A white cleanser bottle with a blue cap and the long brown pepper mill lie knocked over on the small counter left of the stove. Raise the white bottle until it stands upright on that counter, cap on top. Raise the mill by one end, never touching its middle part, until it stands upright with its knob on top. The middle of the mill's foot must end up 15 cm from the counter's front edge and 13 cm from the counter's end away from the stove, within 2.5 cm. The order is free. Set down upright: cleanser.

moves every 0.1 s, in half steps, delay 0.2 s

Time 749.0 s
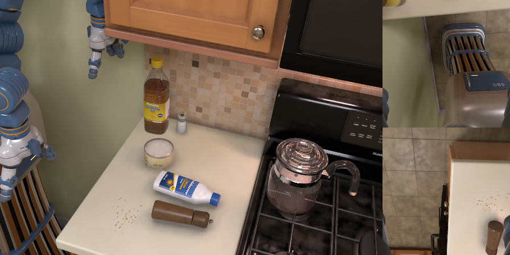C537 R417667421500600500533500595115t500428616i515570617m485570617e347582434 L446650522500600500468500405115t500572616i515429617m485429617e387575569

hold
R502500502500502500500t500505500i500494500m500494500
R506498503500506500500t500511500i500488500m500488500
R513498506500516498500t500511500
R523496509501530496500t500510499i500490499m500490499
R536494513501546496500t500510499i500490499m500490499
R550492519501560496500t500511500i500490500m500490500
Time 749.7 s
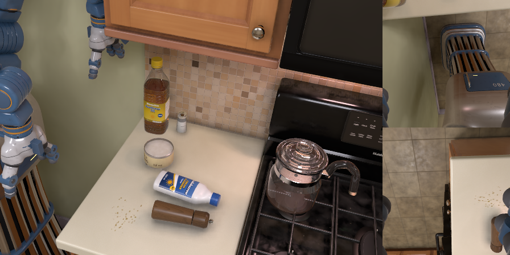C537 R419667422501600500541500591099t500438617i515560618m485560618e348582434 L446650522500600500467500405115t500572616i515429617m485429617e387576569

R559492523501568494500t500503500i500497500m500497500
R563490523501574492500t500513500i500490500m500490500
R563490525503578492500t500503500i500497500m500497500
R563490525503578492500t500508500i500493500m500493500
R565490525505576493500t500517497i500486498m500486498
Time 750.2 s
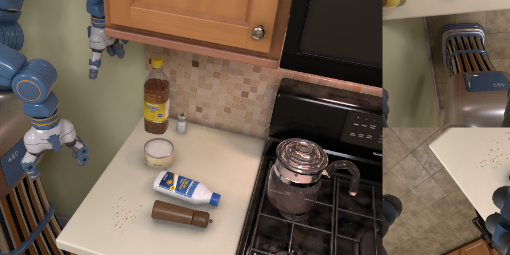C537 R434665428506600499587495549077t500450616i515549618m485549618e357584437 L446650522500600500467500405115t500572616i515429617m485429617e387576569

R565490525505576491500t500499500i500501500m500501500
R565492525507578491500
R563490525507578491500
R563490523507578491500t500494500i500504500m500504500
R565490525510576489500
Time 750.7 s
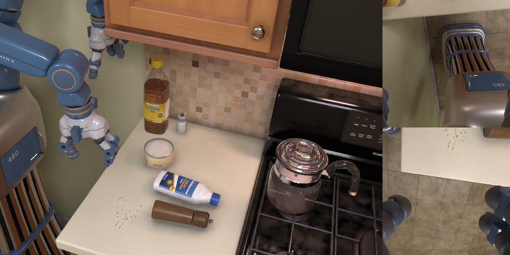C537 R451662434512599498598488484066t500456616i515544617m485544617e370588443 L446650522500600500467500405115t500572616i515429617m485429617e387576569

R565492525512576490500
R563490523512576490500
R563490525512576490500
R565490525514576490500
R563490525516574490500
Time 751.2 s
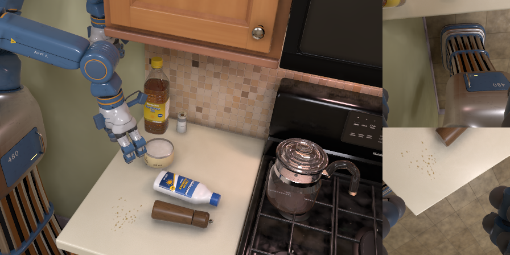C537 R471660441519598496554487417075t500450616i515548617m485548617e383595452 L446650522500600500467500405115t500572616i515429617m485429617e387576569

R559492523514570490500
R550494519511560492500
R538494516511546493500
R525494510507532495500
R514498504503518496500 L498498500
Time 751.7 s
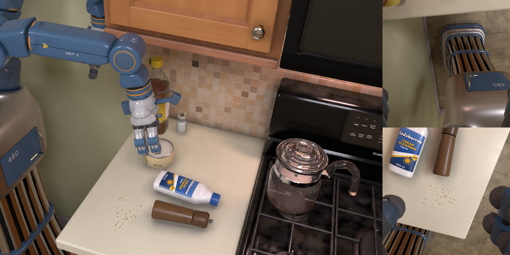C537 R487657448524597495491497400075t500450616i515548617m485548617e396608461 L446650522500600500467500405115t500572616i515429617m485429617e387576569

R506498503502508498500
hold
R500500500
hold
hold
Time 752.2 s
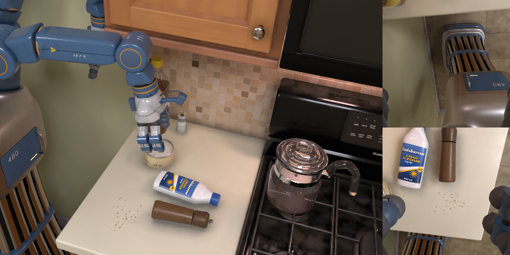C537 R490657449525597495479500402075t500450616i515548617m485548617e400614462 L446650522500600500467500405115t500572616i515429617m485429617e387576569

R498502500 L498502500
R498510500e498506498 L498510500e500510500
R498520500e498522500 L500522502e500524500
R500532500e500534500 L500532502e500534500
R500538500e498536500 L500538500e500538500
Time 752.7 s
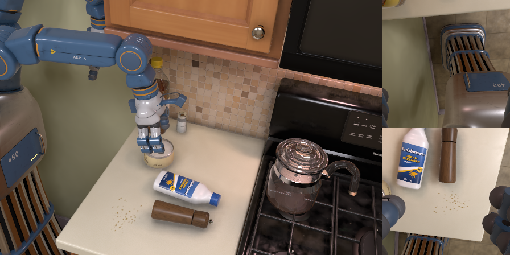C537 R490659449525597495479500402075t500450616i515548617m485548617e400615462 L446652522500600500467500405115t500572616i515429617m485429617e387576569

R498546500e498534500 L498548500e502540498
R498546500e498534500 L498548500e502540498
R500540500e498536500 L500540500e500538500
R500534500e500538500 L500534500e498538502
R500534500e500538500 L498534500e498538502
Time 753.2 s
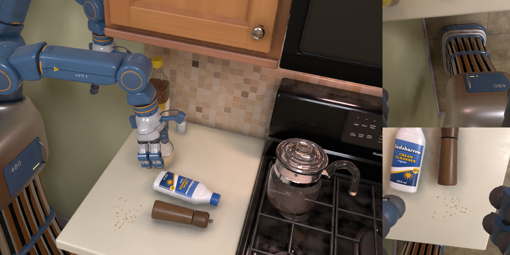C537 R490671449525597495479500402075t500450616i515548617m485548617e400624462 L446664522500600500467500405115t500572616i515429617m485429617e388587568

R498536500e500536500 L498534500e498538500
R498538500e498536500 L500538502e500538500
R500536502e500538500 L500538500e500538500
R500534502e500538500 L500536500e500538500
R500538500e500536500 L500536500e500538500
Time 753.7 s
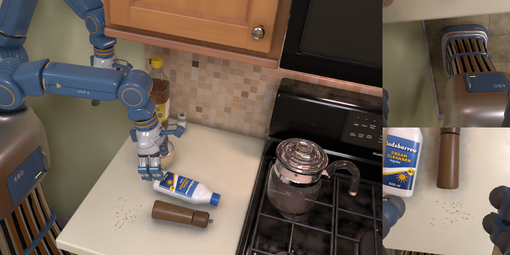C537 R490680449525597495479500402075t500450616i515548617m485548617e400635462 L446673522500600500468500405115t500572616i515429617m485429617e388597568

R498536500e498536500 L498536500e500538500
R498536500e498538500 L498538500e498540500
R500538500e500540500 L498538502e498540500
R500538500e500538500 L500536500e500538500
R500536500e500536500 L500536500e500538500
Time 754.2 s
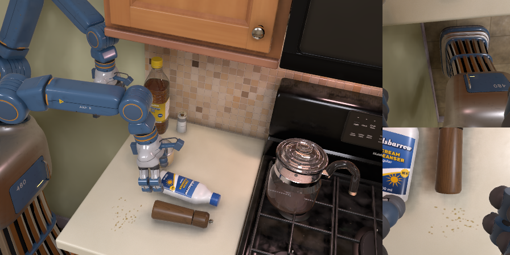C537 R490692449525597495479500402075t500450616i515548617m485548617e400646462 L446685522500600500468500405115t500572616i515429617m485429617e388608568

R500536500e500536500 L498536500e500538500
R498534500e500536500 L498536500e500538500
R498536500e498536500 L500536500e500538500
R500534502e500538500 L500534502e500538500
R500528502e500538500 L500528502e498538502
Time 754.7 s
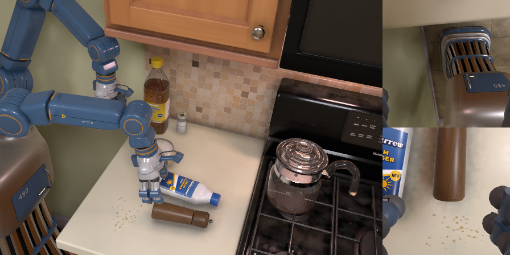C537 R490703449525597495479500402075t500450616i515548617m485548617e400656462 L446696522500600500467500405115t500572616i515429617m485429617e388618568

R500520500e502534502 L500520500e496532501
Re500520500 Le498516500
hold
R498500500
hold
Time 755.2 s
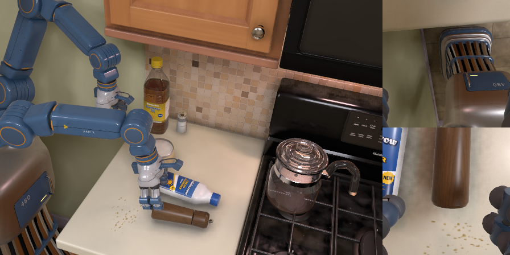C537 R490708449525597495479500402075t500450616i515548617m485548617e400665462 L446701522500600500468500405115t500572616i515429617m485429617e387627569

hold
R500506500t500501500i500498500m500498500
R498516498t500502500
R499532494500498500500t500511499i500492499m500492499
R503546492t500504500i500497500m500497500
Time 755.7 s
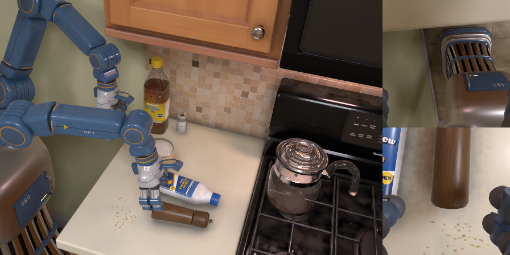C537 R490709449525597495479500402075t500450616i515548617m485548617e400665462 L446701522500600500467500405115t500572616i515429617m485429617e387627569

R507552493t500509499i500492499m500492499
R509548495t500498500i500501500m500501500
R508538497t500498500i500501500m500501500
R506528499
R504516499
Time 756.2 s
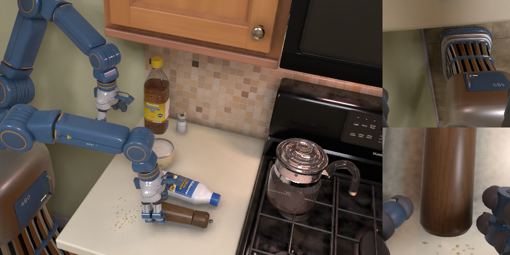C537 R491722447525597495480500402062t500457616i515542617m485542617e401667461 L446701522500600500467500405115t500572616i515429617m485429617e387627569

R502508500
hold
hold
hold
hold
